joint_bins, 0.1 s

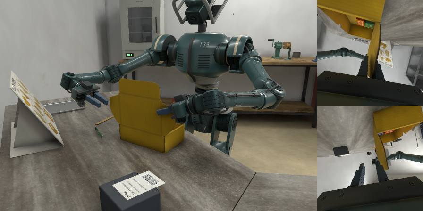R joints 63 33 -47 53 125 -84 99, 592 -163 167, 0 94 -33, -100 0 1, 30. L joints 59 38 -53 72 128 -71 107, 550 103 167, -2 -94 -34, 100 -1 -1, 12. Torso joints 451. Base. Camera 1287 605 466, -78 -55 -30, -57 82 -1

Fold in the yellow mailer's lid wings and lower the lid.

128 128 128 128 128 128 128 69 128 128 128 128 128 128 128 28 128 128 128 128
